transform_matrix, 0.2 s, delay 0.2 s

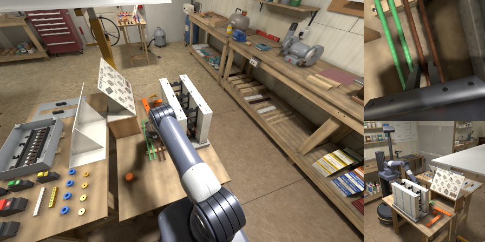R 696 91 40, 31 -1 -95, -3 -100 0, 21. Base. Head -20 47. Camera 17 126 920, 64 -24 -73, -35 -94 0
matrix: 0.952 -0.031 0.306 0.696 -0.030 -1.000 -0.010 0.091 0.306 0.000 -0.952 0.040; gripper: 0.021
base: 0.000 0.000 0.000
head: -0.355 0.819

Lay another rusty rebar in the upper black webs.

matrix: 0.949 -0.032 0.313 0.702 -0.031 -0.999 -0.007 0.092 0.313 -0.003 -0.950 0.024
